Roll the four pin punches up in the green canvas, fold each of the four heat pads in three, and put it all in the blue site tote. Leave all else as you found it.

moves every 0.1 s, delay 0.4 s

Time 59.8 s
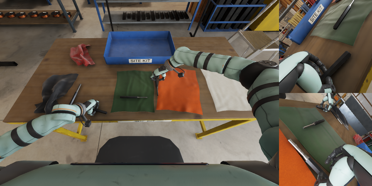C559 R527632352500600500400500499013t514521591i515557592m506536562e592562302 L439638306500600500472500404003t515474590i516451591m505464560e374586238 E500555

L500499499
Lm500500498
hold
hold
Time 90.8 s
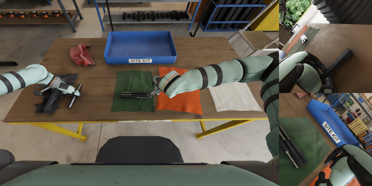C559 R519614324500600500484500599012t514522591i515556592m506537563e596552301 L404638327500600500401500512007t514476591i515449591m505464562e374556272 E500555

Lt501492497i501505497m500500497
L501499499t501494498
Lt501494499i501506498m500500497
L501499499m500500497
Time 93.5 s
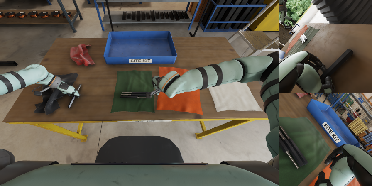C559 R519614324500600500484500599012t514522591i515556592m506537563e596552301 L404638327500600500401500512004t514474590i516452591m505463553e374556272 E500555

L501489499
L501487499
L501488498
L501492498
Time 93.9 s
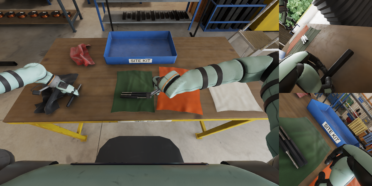C559 R519614324500600500484500599012t514522591i515556592m506537563e596552301 L404636327500600500401500512004t515474591i516453591m505462553e373555271 E500555

hold
hold
hold
hold
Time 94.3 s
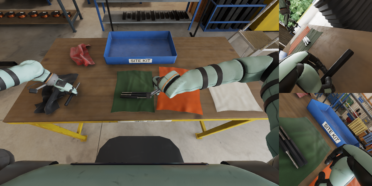C559 R519614324500600500484500599012t514522591i515556592m506537563e596552301 L404632327500600500401500512004t515474590i516453591m505462552e372553270 E500555

L506496499500496500500
L511494499500493500500
L516492499500490500500
L520491499500487500500
L522492499500486500500
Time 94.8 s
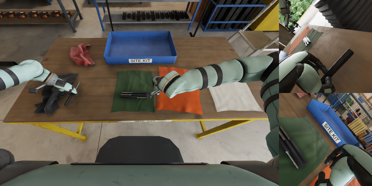C559 R519614324500600500484500599012t514522591i515556592m506537563e596552301 L404631327500600500401500511004t515474590i516453592m505462552e372552270 E500555

L522493499500486500500
L522493499500486499500
L522493499500486500500
L523495499500487500500e502492505
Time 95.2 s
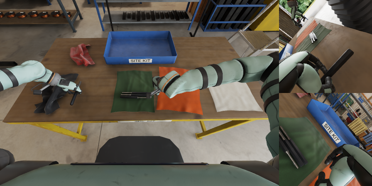C559 R519614324500600500484500599012t514522591i515556592m506537563e596552301 L412629327500600500400500494004t515474590i516453592m505462552e371550268 E500555

L523496499500487500500
L523496499501486500500
L523496499501486500500
L524496498500486500500
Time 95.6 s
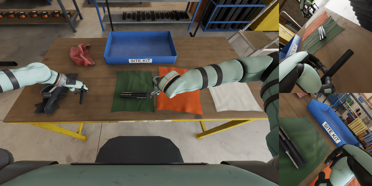C559 R519614324500600500484500599012t514522591i515556592m506537563e596552301 L421627327499600499404499472004t515474590i516453592m505462552e371547267 E500555

L524496498500486500500
L524496498500486500500
L525497498500487500500
L525497498500486500500
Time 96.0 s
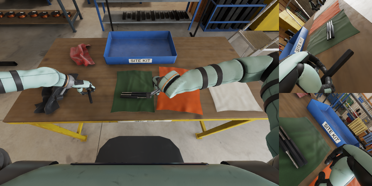C559 R519614324500600500484500599012t514522591i515556592m506537563e596552301 L431626327499600500412499453004t515474590i516453592m505462552e372543269 E500555

L525497499500486500500
L525497500501486500500
L526497500501485500500
L527497500501485499500
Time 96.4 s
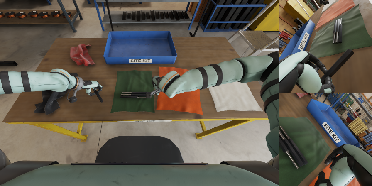C559 R519614324500600500484500599012t514522591i515556592m506537563e596552301 L442626327499600499424499436004t515474590i516453592m505462552e374542274 E500555

L528498500500486500500
L530498501500485500500
L532498502501484500500
L536499502501483500500e532523526
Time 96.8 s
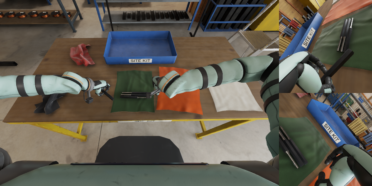C559 R519614324500600500484500599012t514522591i515556592m506537563e596552301 L453625327500600499440499420004t515474590i516453592m505462552e377551278 E500555

L539500502500482500500e539523528
L539501502500483500500e543523526
L539502502500484500500e545522522
L536503502500486500500e544518518
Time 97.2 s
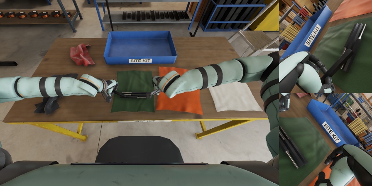C559 R519614324500600500484500599012t514522591i515556592m506537563e596552301 L466625328500600500460500408004t515474590i516453592m505462552e385561286 E500555

L531504501500489501500
L523505500500493501500
L515505500501497500500
L508508500
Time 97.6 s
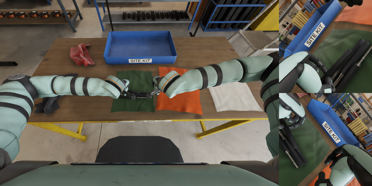C559 R519614324500600500484500599012t514522591i515556592m506537563e596553301 L483627330501600499485500401004t515474590i516453592m505462552e403572297 E500555

L504510499
hold
L500500499
hold
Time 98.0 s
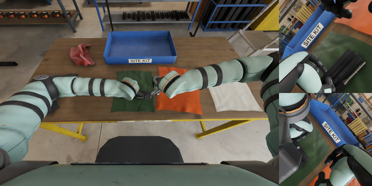C559 R519614324500600500484500599012t514522591i515556592m506537563e596552301 L492630330500600500494500400004t515474590i516453592m505462552e416577301 E500555

hold
L500499499500499500500
L500500499500498500500
L500501499500498500500
L499501499500498499500
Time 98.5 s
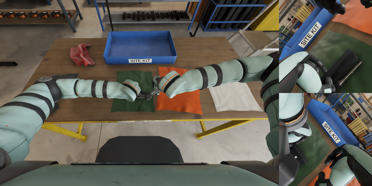C559 R519614324500600500484500599012t514522591i515556592m506537563e596552301 L493633330500600500494500400004t515474590i516453592m505462552e418579301 E500555

hold
hold
L500498499
hold
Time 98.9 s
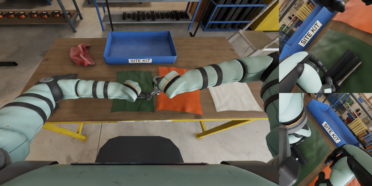C559 R519614324500600500484500599012t514522591i515556592m506537563e596552301 L493634330500600500496500400004t515474590i516453592m505462552e418580300 E500555

Lt501495498i501506497
Lt500498499i500502499
Lt500501500i500499500
Lt500501500
Lt500502500i500498500
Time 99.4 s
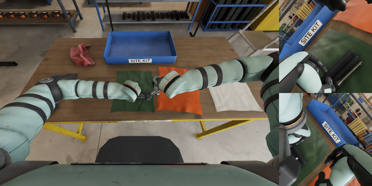C559 R519614324500600500484500599012t514522591i515556592m506537563e596552301 L493634330501600500497500400004t515474590i516453592m505462552e418580300 E500555

Lt500503500i500498500
Lt499506500i499493499m500501501
L500499499t500503499i499492499m500501505
Lt500500499i499494500m500502506
